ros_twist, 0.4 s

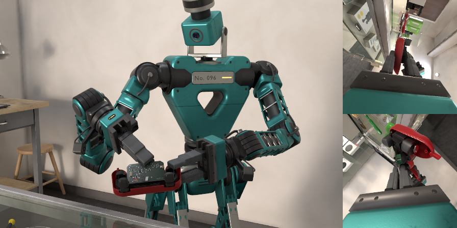R 489 -347 103, 72 48 -50, -66 25 -71, 7. L 504 -284 72, 19 -97 -17, 12 -15 98, 30. Camera 1220 -550 331, -93 33 -17, 33 94 1

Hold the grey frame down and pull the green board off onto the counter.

right_twist: {linear: {x: 0.001, y: 0.000, z: -0.002}, angular: {x: 0.00, y: 0.00, z: 0.00}}
right_gripper: {position: 0.000}
left_twist: {linear: {x: 0.000, y: 0.000, z: 0.000}, angular: {x: 0.00, y: 0.00, z: 0.00}}
left_gripper: {position: 0.000}
